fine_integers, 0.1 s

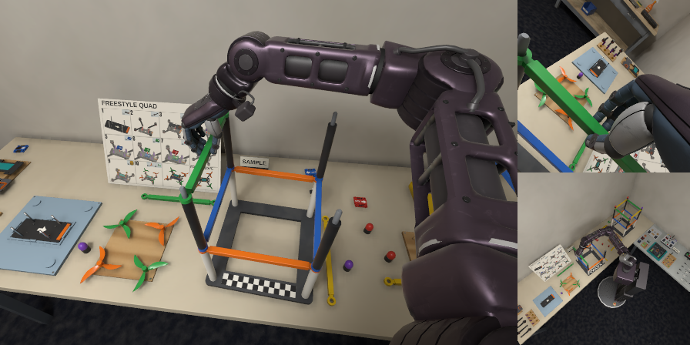R 516 -82 1140, -1 1 -100, 42 91 0, 14, tips 13 24 105, 18 51 105, 2 49 105, -10 47 102, -23 49 92. Base. Head -23 47. Camera 125 -33 1480, 63 -26 -73, -39 -92 0
51641,-8223,114005,-6721,-30575,-67,1354,1303,2369,10488,1777,5087,10526,239,4880,10544,-1022,4719,10188,-2261,4931,9208,0,0,0,-3986,8212

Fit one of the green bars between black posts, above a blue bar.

51644,-8201,114112,-6723,-30580,-72,3072,1316,1651,10401,1779,5975,10442,233,6059,10463,-1027,5999,10206,-2361,6031,9208,1,-21,-1,-3986,8232
